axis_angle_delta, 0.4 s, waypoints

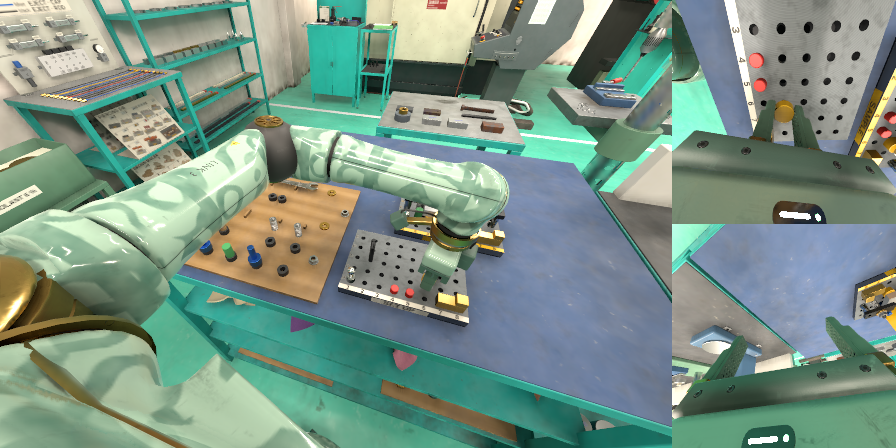R 533 -305 1059, 48 0 -87, 0 100 1, 110. L 475 30 911, 0 0 -100, 100 0 0, 25. Base. Camera 156 44 1324, 59 38 -71, 54 -84 0

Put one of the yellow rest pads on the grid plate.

right position: 0.0 0.0 0.0
left position: 0.0 0.1 -0.6; gripper: 0.1
base: 0.0 0.0 0.0
